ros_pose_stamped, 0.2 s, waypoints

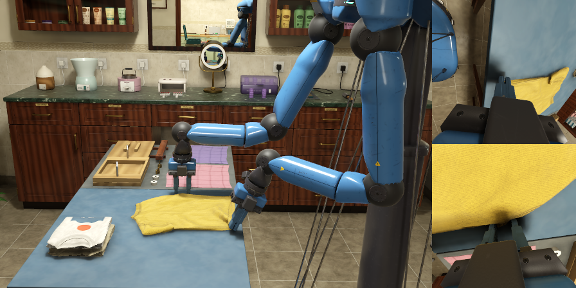R 552 -200 14, 0 0 -100, 100 0 0, 33. L 382 66 26, 42 0 -91, 91 0 42, 2. Base. Camera 473 1234 644, -3 -95 -30, -100 2 2
right_pose: {position: {x: 0.5516, y: -0.2004, z: 0.0140}, orientation: {x: -0.707, y: -0.707, z: -0.002, w: 0.001}}
right_gripper: {position: 0.0330}
left_pose: {position: {x: 0.3822, y: 0.0662, z: 0.0261}, orientation: {x: 0.692, y: 0.689, z: 0.154, w: 0.153}}
left_gripper: {position: 0.0019}
base: {forward: 0.0000, left: 0.0000, turn_left: 0.000}

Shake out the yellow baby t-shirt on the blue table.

right_pose: {position: {x: 0.5520, y: -0.2006, z: 0.0118}, orientation: {x: -0.707, y: -0.707, z: 0.003, w: 0.000}}
right_gripper: {position: 0.0230}
left_pose: {position: {x: 0.3822, y: 0.0663, z: 0.0260}, orientation: {x: 0.692, y: 0.689, z: 0.154, w: 0.153}}
left_gripper: {position: 0.0000}
